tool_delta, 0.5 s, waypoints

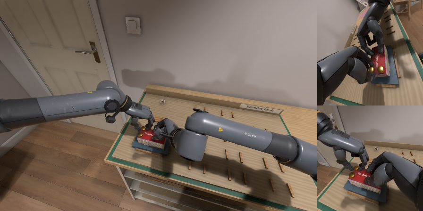R -12 466 325, -59 79 16, 26 0 97, 14, tips 17 32 124, 25 62 124, 6 63 124, -13 40 66. L -67 471 362, -1 100 -1, -98 -1 -19, 20, tips 17 -28 123, 25 -64 124, 6 -64 124, -13 -40 62. Base. Camera 559, 0 68 73, 100 0 0

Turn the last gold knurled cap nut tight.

R498500502500500500501t500500500i500500500m500502501r500500501 L501499500501499443480t501491498i500505499m500506498r500500504 B500500500
